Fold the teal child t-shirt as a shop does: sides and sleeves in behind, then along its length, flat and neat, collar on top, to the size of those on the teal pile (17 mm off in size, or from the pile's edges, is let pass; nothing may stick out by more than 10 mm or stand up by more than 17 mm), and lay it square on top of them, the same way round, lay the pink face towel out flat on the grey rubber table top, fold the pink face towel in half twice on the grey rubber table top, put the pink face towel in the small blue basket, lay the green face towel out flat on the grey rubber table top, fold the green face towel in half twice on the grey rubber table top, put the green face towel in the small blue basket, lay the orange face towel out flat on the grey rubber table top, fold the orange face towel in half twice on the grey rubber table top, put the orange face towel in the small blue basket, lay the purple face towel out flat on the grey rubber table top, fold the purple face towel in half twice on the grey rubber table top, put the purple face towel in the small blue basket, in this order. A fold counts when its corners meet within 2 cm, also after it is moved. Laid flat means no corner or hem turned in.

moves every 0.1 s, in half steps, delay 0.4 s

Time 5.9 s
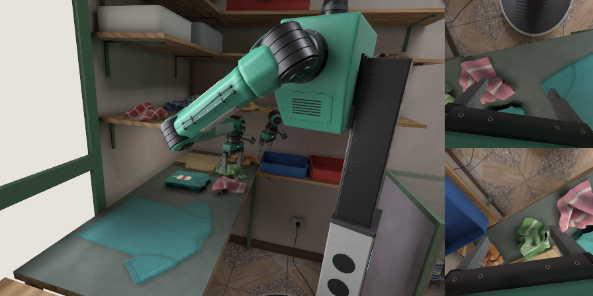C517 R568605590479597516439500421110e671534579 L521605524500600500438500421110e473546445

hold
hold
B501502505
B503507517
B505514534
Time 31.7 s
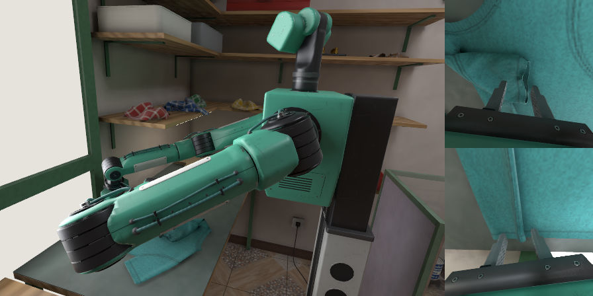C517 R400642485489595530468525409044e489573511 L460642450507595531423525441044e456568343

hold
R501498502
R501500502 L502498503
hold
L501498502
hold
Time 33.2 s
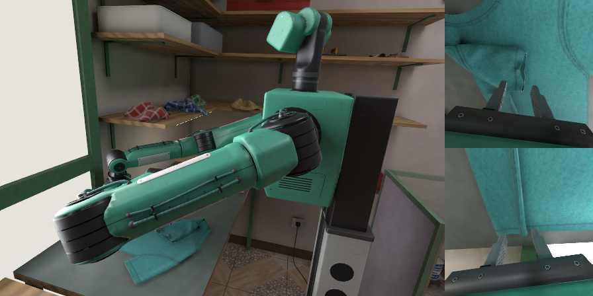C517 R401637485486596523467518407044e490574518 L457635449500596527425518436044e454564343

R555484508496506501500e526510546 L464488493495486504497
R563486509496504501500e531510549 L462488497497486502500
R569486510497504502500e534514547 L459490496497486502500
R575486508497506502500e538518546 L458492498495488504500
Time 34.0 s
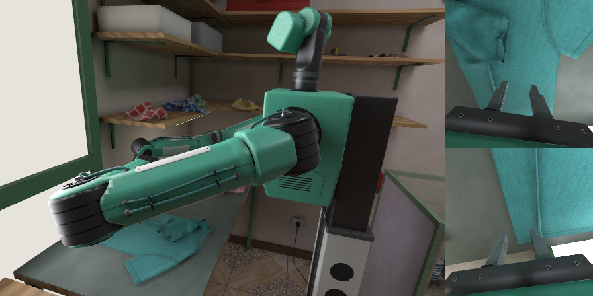C517 R423627489482598513461505408041e503579542 L440626445487598516440505420041e452558345

R581496506497504500500 L459496499497490502500
R556498504 L472496499500492503500
R530500502499502498500 L486498498
hold
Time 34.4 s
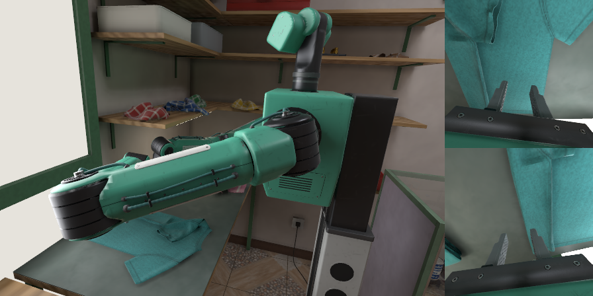C517 R440625490481598510457501410041e513584553 L430626445484598512447502415041e451557347

R502500499500500500500
hold
R502498499
hold
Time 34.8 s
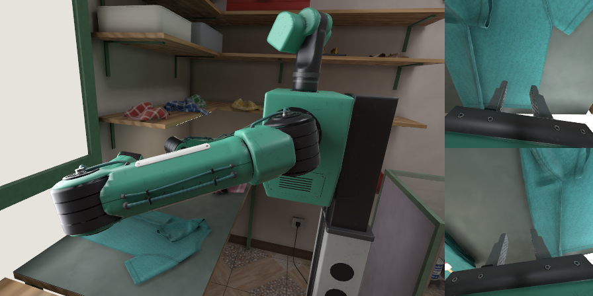C517 R453625491481598509455500410041e520586558 L423625445482598510452500412041e450556349

hold
R500498497
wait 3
B502504500
B508514501
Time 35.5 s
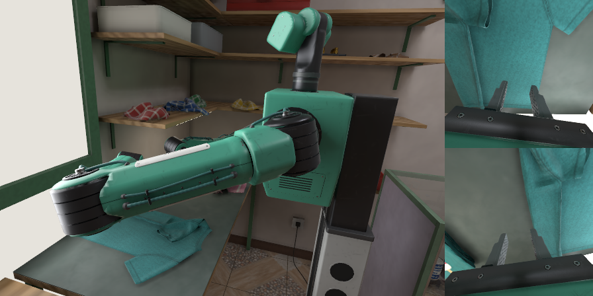C517 R452625491481598509456500410041e520586558 L423625445482598510452500412041e450556349

L500500497 B514524501
B516528501
B512521501
hold
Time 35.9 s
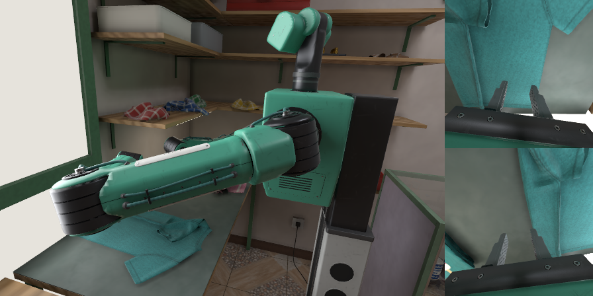C517 R452625490481598509456499410041e520586557 L423625444481598510452500412041e450556349

L512492509498500501500
L511490511
hold
hold
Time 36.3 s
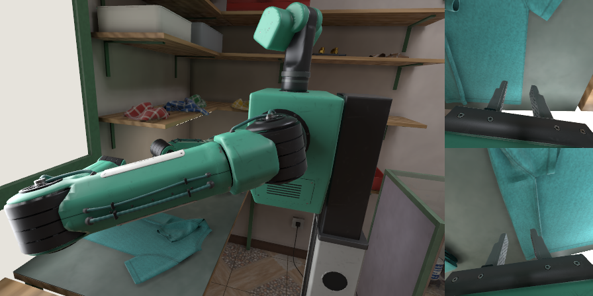C517 R442626481482598509456500410041e511586549 L413626435482598510453501412041e441556340

hold
hold
hold
hold
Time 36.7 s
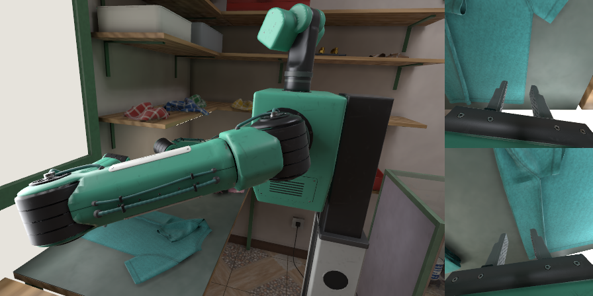C517 R444625482481598509456500410041e511586549 L415625436481598510452500412041e441556341

hold
R518498481500504500500 L490500503500498500500
R536498459501508502500 L476500506500496500500
R552500439502510503500 L466500511500496500500
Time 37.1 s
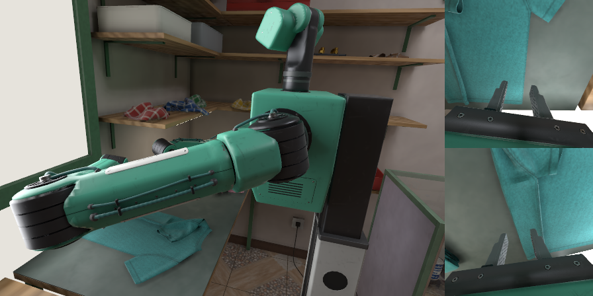C517 R443625482481598509456500410041e511586549 L414625436482598510453500412041e441556340

R560502428502514503500e480514465 L459500512500494500500
R559500419501514502500e460486468 L457502513500494500500
R550500421501514502500e444466467 L459506512501494502500
R541502422501516502500e442466459 L461508512501494502500
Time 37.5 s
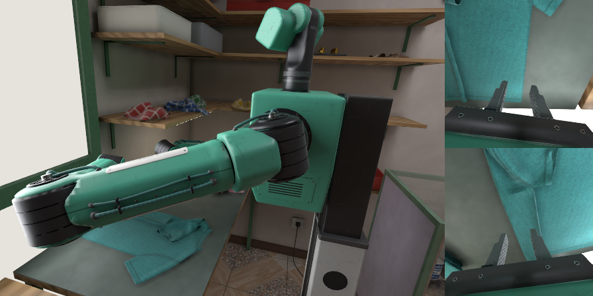C517 R447625478481598510453500412041e510588547 L411626436482598509454500411041e441556342

R531502423501516502500e442468449 L465508510500492500500
R518502425501514502500e442464441 L470506511498492501500
R506504427501514502500e442462439 L473508508498494501500
R495506428501514502500e448466434 L477510510501496502500
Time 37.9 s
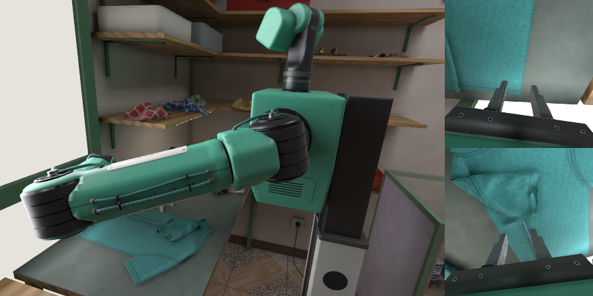C517 R460626459481597514443500418041e503587540 L401627439481598509458500409041e440557347

R486508430500512500500e455470429 L479512509503496500500
R480512429502512499500e462476425 L482514509504498499500
R478518429500512497500e473492420 L484516512
R476524427500510497500e485508418 L487518513503498500500
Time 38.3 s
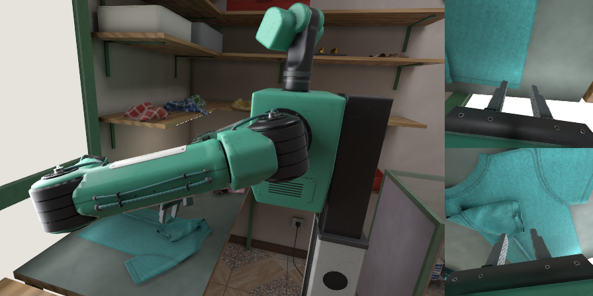C517 R463627443481597517434500425041e490579527 L394629442481598507463500407041e439558353

R475530426502510499500e491516413 L487522513503496500500
R471532424502512499500e496514410 L490524513
R471534427502512499500e500512412 L494524512503498498500
R475526441500508500500e502508428 L497518510
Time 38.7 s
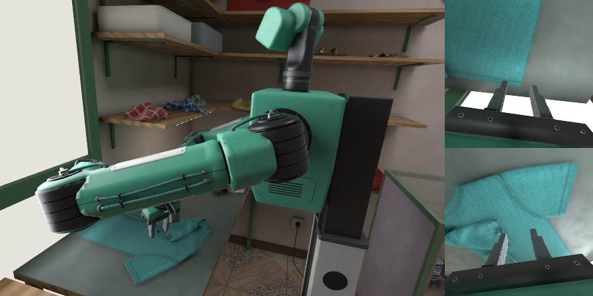C517 R458630429484597520428502431041e482575510 L390632444482598509464502407041e439560356

R482518461500504500500e503504449 L499512506
R492508481 L501504504501500502500
R499502496
hold
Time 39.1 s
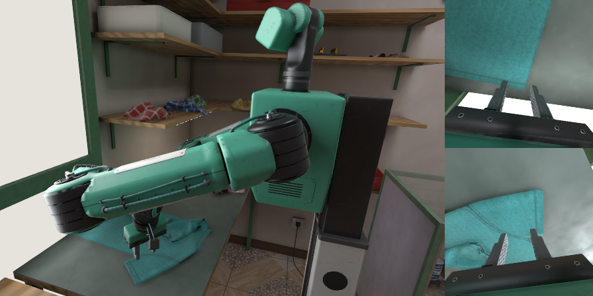C517 R452637412487596523422505437041e480577490 L387638446482598511466505406041e439563360

hold
hold
hold
hold
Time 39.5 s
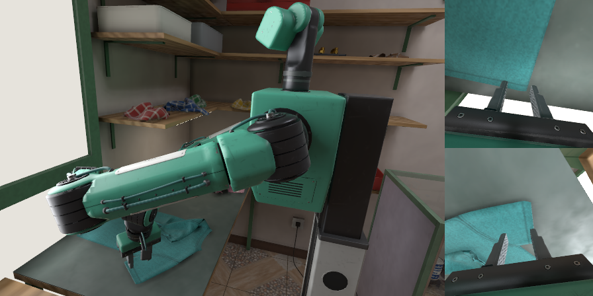C517 R449640406488596524421506439041e481578483 L386640447482598512466506406041e440564361

R502498503
hold
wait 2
R510520480500510500500 L495518496
R518540461500516500500 L488536494
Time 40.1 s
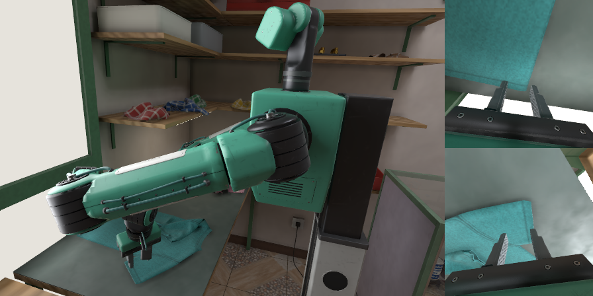C517 R449640407488596524421505439041e481578483 L386640447482598512466506406041e440564361

R514530469500510500500 L492528496
R505508491
L502496503498498501500
hold
hold
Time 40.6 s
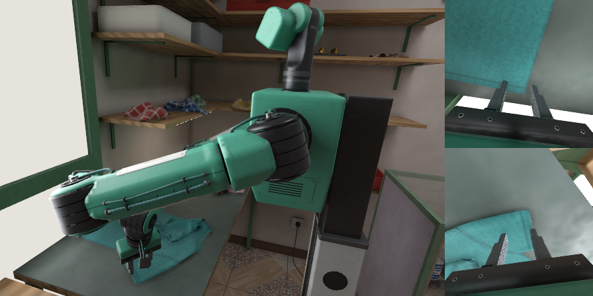C517 R450643404489596524418505443041e483581478 L385643446482598512467505406041e440566362

hold
hold
R501500502 L501500502
R502504503 L501502502
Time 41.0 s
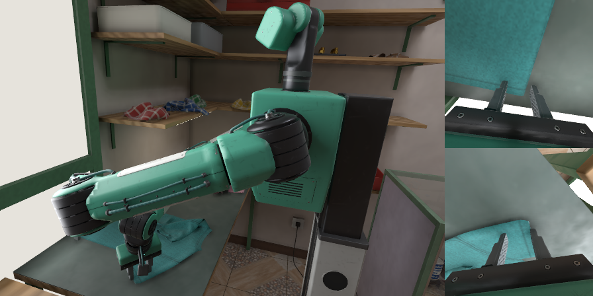C517 R451646401490596525417505445041e483582477 L384645446482598511467505406041e440566363

R502504503 L501504502
R502504503500500500497 L501504502
R501506504500500500509 L501506502
L501504502
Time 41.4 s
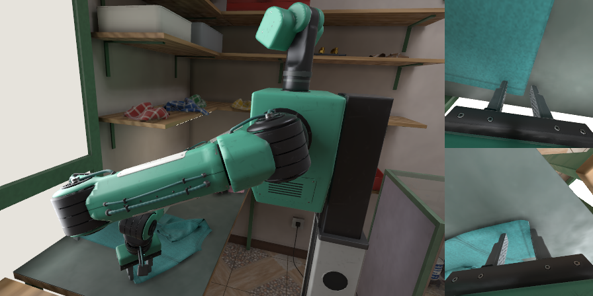C517 R451646401490596525417505445041e483582476 L384645446482598511467505406041e440566363

R502504503
hold
hold
hold
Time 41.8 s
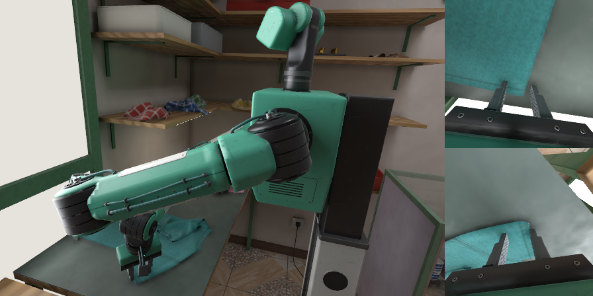C517 R451646401489596524417505445040e483582477 L384646446482598511467505406041e440567364

hold
R502504503502500499493 L502504503501500502494
R504504505 L504504505
R505504506500500500490 L504504505500500500494
R508502507 L503504508
R509502508500500497492 L505504506500500500494
R509504508 L505504506
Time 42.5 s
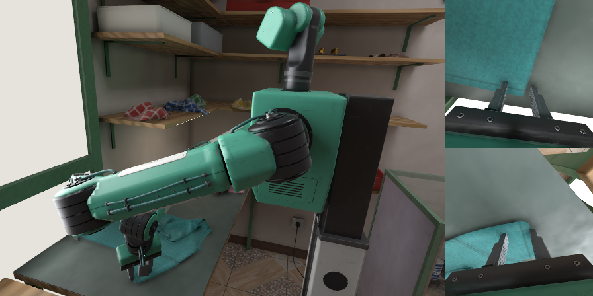C517 R451646401489596524417505445040e483582477 L384646446482598511467505406036e440567364

R508504507502500499496 L504504505500500500496
R508504507 L506504508
R509504508500500500494 L505504506498500501495
R509504508 L505504509
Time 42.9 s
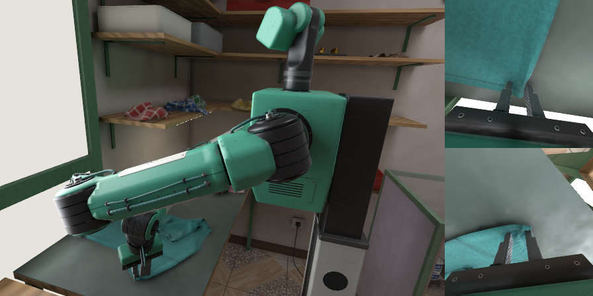C517 R452646402490597524417505445023e483582478 L384646448482598512467505406023e440567364

R509504508502500499495 L505504506500500500496
R508504507 L506504508
R508504507502500499497 L505504506500500500497
R508504507 L506504508
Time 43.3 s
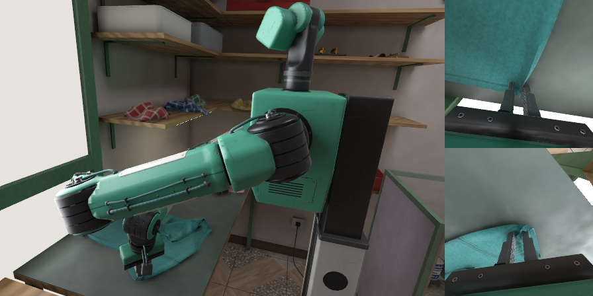C517 R453646402489597524417504445014e484583479 L385646448482598512467505406014e440567365

R505504506500500500495
L504504505500500500495
R504504505
hold
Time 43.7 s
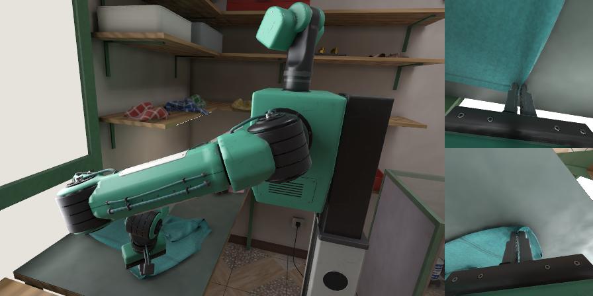C517 R454646403489596524417505445004e484583480 L385645450482598512467505406005e440567366

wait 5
R505490506500494500500 L504500505497500500500
R505474509497488502500 L504494505494502502500
R504460512495482506500 L505488506492502503500
R508450517493478508500 L505482506490500503500
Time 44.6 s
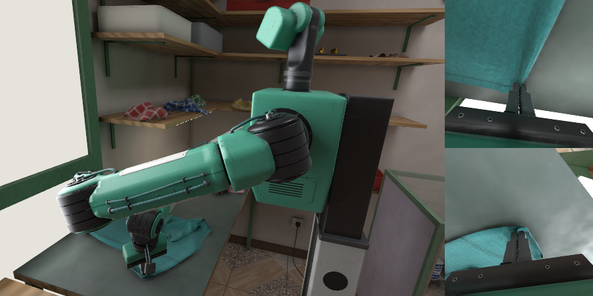C517 R454646403489596524417504445002e484583480 L385645450482598512467505406002e440567366

R512450519493476508500 L506480508488500504500
R511452524493476508500 L506480511488500504500
R512458531492476506500e490476559 L505482514490500503500
R513460536492478506500 L507484515491500505500
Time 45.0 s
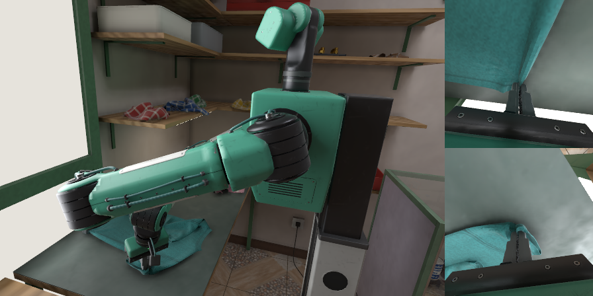C517 R455643404486597522420502440002e483582484 L385645450481598509466502406002e440566368

R515464539492480506500 L508486517491500505500
R518468539492480506500 L508484517490500503500
R518472542492480506500 L509486518491500502500
R517476545494480505500 L509490518492500503500
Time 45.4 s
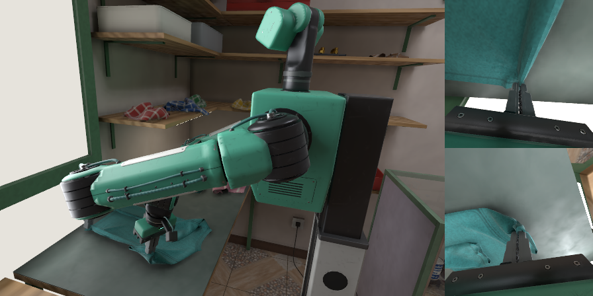C517 R457633409477596513433494426002e480577496 L386641452479598501467494406002e439563373

R518480546492480503500e515482572 L509492518491500505500
R518482546492480503500 L509492518491500505500
R520484548491482505500 L509492518492500503500
R520488548491482505500 L510494520492500503500
